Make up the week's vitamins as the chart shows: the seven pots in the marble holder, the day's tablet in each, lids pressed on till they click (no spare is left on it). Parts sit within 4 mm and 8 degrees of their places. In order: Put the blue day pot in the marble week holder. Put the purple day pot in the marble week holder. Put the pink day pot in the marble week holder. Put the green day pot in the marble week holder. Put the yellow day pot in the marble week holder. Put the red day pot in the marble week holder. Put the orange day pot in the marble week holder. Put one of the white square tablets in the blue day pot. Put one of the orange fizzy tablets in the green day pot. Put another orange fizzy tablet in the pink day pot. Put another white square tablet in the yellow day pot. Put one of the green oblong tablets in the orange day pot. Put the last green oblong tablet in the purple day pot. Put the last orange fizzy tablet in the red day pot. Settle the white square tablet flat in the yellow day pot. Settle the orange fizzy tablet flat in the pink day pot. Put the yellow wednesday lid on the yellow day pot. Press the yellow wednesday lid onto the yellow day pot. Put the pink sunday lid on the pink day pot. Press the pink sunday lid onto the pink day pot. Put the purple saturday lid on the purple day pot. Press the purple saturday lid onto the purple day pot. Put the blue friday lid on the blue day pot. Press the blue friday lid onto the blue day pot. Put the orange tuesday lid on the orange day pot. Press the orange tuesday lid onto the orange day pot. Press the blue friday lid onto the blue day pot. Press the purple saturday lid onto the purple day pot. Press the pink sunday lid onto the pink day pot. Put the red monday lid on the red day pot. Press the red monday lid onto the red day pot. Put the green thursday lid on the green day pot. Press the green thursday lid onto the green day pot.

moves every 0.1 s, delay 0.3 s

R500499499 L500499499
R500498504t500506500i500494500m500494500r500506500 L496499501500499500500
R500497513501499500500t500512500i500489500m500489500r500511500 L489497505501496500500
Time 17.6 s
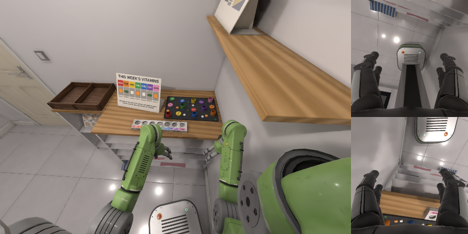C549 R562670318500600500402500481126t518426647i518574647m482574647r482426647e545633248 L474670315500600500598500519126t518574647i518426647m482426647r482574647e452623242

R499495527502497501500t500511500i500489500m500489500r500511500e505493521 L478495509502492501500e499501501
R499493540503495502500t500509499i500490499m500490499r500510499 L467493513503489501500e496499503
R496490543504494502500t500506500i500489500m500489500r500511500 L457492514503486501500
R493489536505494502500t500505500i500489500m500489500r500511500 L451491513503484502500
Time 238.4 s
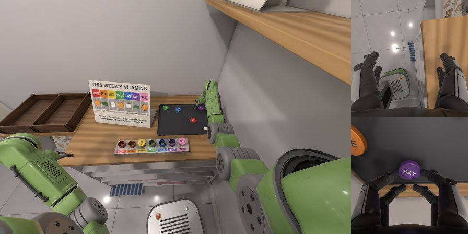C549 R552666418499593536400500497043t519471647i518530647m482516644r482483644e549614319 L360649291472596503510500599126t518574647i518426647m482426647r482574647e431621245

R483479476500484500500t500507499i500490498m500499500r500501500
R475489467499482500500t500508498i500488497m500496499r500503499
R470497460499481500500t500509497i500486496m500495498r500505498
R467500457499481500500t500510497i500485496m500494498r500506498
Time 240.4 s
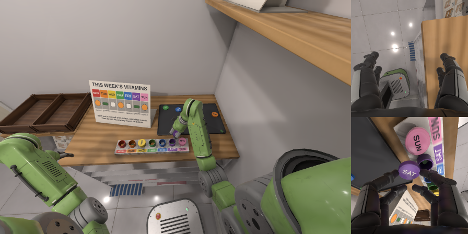C549 R497653346467593513465501406042t519471646i518529646m482512643r482487643e538635276 L360649291472596503510500599126t518574647i518426647m482426647r482574647e431621246

R498502495t500504500i500494499m500509503r500491503
R500501498500499500500t500505499i500493499m500506502r500494502
R500500498500499500500t500507498i500492498m500502500r500498500
hold
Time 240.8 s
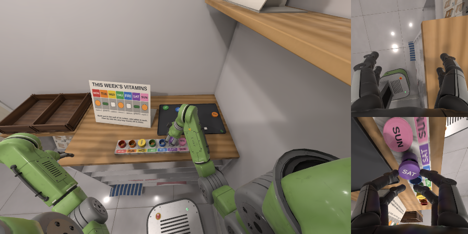C549 R492656338465593508476500403043t519470647i518529647m482517644r482482644e538637272 L360649291472596503510500599126t518574647i518426647m482426647r482574647e432621246

hold
R501500499t500506499i500491498m500499500
Ri500490498r500501500
Rt500508498i500488497m500497499r500503499
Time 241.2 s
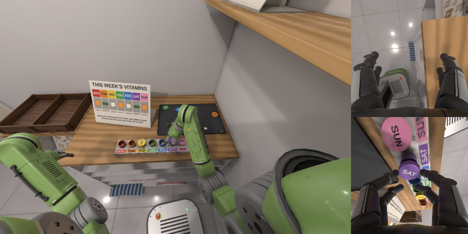C549 R491656338465593508477500403043t519471646i518530647m482521645r482479645e538637271 L360649291472596503510500599126t518574647i518426647m482426647r482574647e431621246

Rt500506499i500491498m500500501r500501500
Rr500499500
Rm500501501
R502500500
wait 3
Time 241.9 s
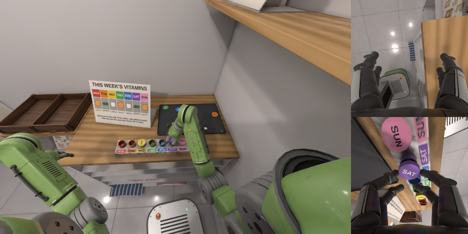C549 R491656338465593508477500403043t519470647i518530646m482520645r482479645e538637271 L360649291472596503510500599126t518574647i518426647m482426647r482574647e431621246

R502503499
R503507499
R502510499e502501495
R501510499
R500507499
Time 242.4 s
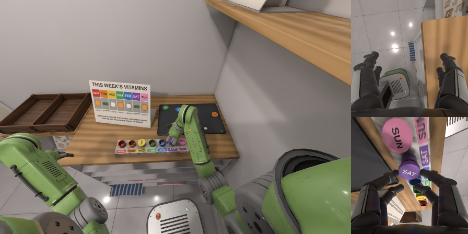C549 R492657338465593508477500403043t519470647i518530646m482520645r482479645e538637271 L360649291472596503510500599126t518574647i518426647m482426647r482574647e431621246

R499504500
R499502500
Rt500507498i500490498m500499499r500501500
Rt500508498i500489498m500497499r500503500
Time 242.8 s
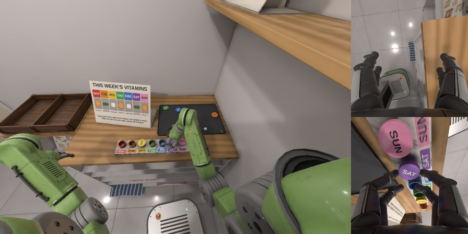C549 R492661338465593508477500403043t518471647i518530646m482520645r482479645e539639269 L360650291472596503510500599126t518574647i518426647m482426647r482574647e432622246

Rt500509498i500487497m500496498r500505499
Rt500510497i500485496m500495498r500506498
Rt500512497i500483496m500495498r500506498
Rt500509498i500487497r500503499
Rt500503500i500496500m500501501r500499501
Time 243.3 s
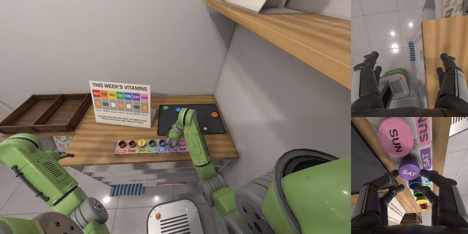C549 R491662338465593508477500403043t518471646i518529646m482518644r482481644e538639270 L360649291472596503510500599126t518574647i518426647m482426647r482574647e431622246

Rt500499500i500501500m500504501r500496501
Rt500498500i500501500m500505501r500495501
Rt500498500i500502500m500505501r500495501
Rt500498500i500502500r500496501
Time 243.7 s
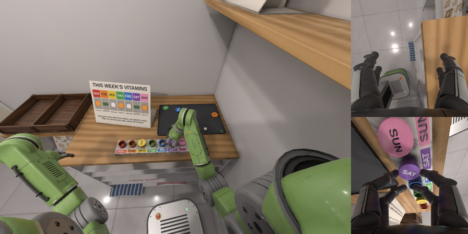C549 R491662338465593508477500403043t518470647i518530646m482514643r482485643e538639270 L360649291472596503510500599126t518574647i518426647m482426647r482574647e431622246

Rt500495500i500506500m500509501r500491501
Rt500493500i500507500m500515502r500485502
Rt500496500i500505500m500515502r500486502
Ri500501500r500490501
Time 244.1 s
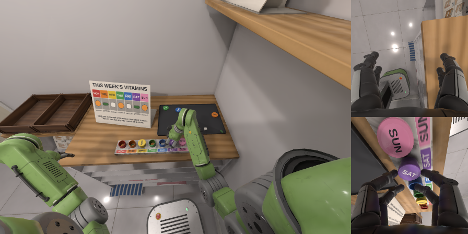C549 R491662338465593508477500403048t518468647i518532646m482520644r482479645e539639269 L360649291472596503510500599126t518574647i518426647m482426647r482574647e432622246

hold
Rm500503500
hold
R500493499r500499500
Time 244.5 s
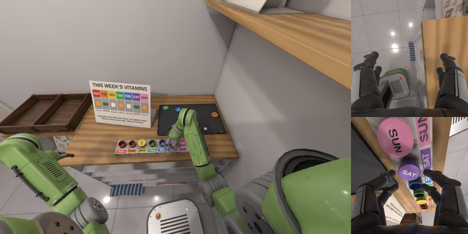C549 R491662338465593508477500403059t518463647i518537646m482535646r482465646e539639270 L360649291472596503510500599126t518574647i518426647m482426647r482574647e432622246

R501487500
R503485505
R504487512
R506492519
R507499522
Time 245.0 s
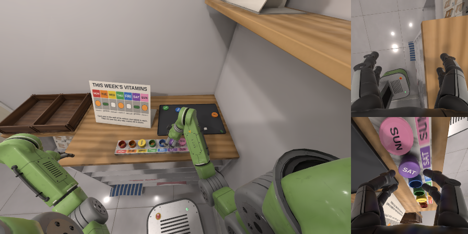C549 R491659338465593508477500403058t518463647i518537646m482537646r482463646e538638270 L360649291472596503510500599126t518574647i518426647m482426647r482574647e432622246

R506508515
R503515507
R502517501
R501518499
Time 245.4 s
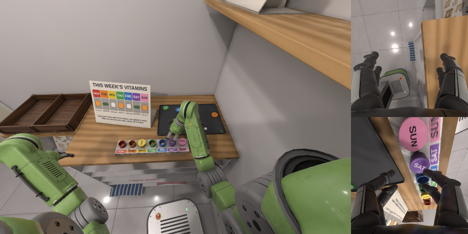C549 R493656345465593508477500403058t518463647i518537646m482537646r482463646e537635277 L360649291472596503510500599126t518574647i518426647m482426647r482574647e432622246

R501521499i500499502
R502523500
Ri500500505
R503522501i500501506
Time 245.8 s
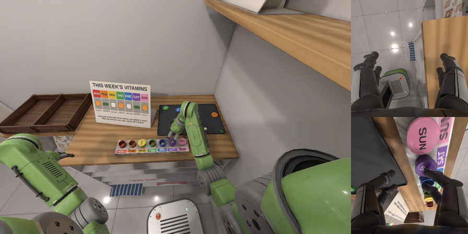C549 R494660348465593507477499403058t518463647i518537644m482537646r482463646e537636279 L360649292472596503510500599126t518574647i518426647m482426647r482574647e431622247

Ri500501508
hold
R502519500i500501509
R502510500i500502509
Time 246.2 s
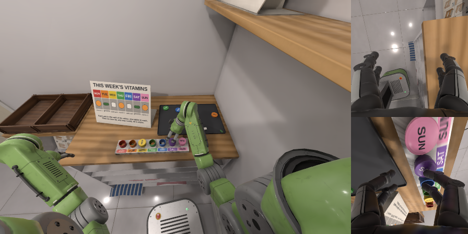C549 R493661349465593506477497403058t518463647i518536642m482537646r482463646e537636280 L360650292472596503510500599126t518574647i518426647m482426647r482574647e432622247

R502499503504501499500
R503489514504505500500
R504481526504511500500i500502503
R506482540503516501500i500499499
